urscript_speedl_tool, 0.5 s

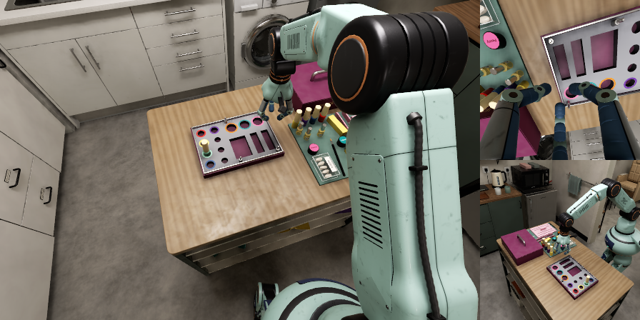R 111 572 531, -1 100 1, -90 -1 44, 33, tips 0 -25 146, 21 12 146, -21 12 146. Base. Head 7 59. Camera 701, 0 85 52, 100 0 0

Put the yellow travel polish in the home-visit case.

speedl(in_tool([-0.143, -0.129, 0.007, -0.01, 0.02, 0.16]), a=5)
rq_move(197)
set_thumb([0.000, 0.000, 0.000])
set_index([0.000, 0.000, 0.000])
set_middle([0.000, 0.000, 0.000])
set_base([0.000, 0.000, 0.000])
set_head([0.00, 0.00])
